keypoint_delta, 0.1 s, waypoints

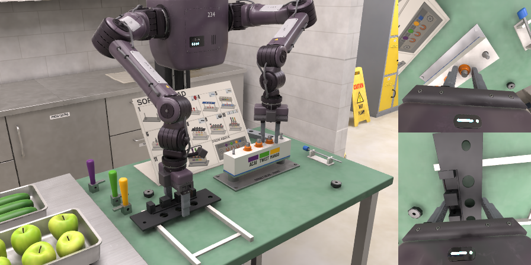R -76 577 938, 0 100 0, 58 0 -82, 80. L 233 491 1214, 0 100 0, 98 0 -17, 34. Base. Camera 604, -1 36 93, 100 2 0

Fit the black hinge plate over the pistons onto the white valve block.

R500490501508500487491500509 L500490500500500500500500500 B500500500
